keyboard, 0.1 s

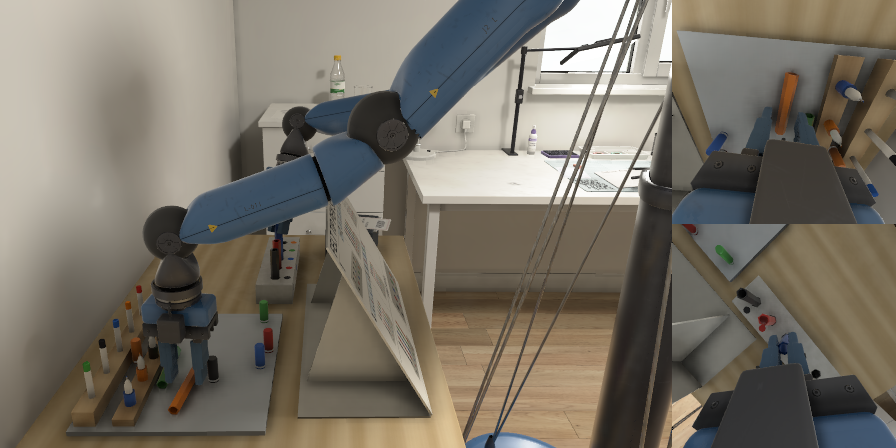R -119 431 1118, -20 92 -35, -87 0 50, 14. L -220 507 714, 0 100 0, -100 0 10, 34. Base. Camera 1345, 0 35 94, 100 -1 0

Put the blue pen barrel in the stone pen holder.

R> d1 f2 x14 L> f2
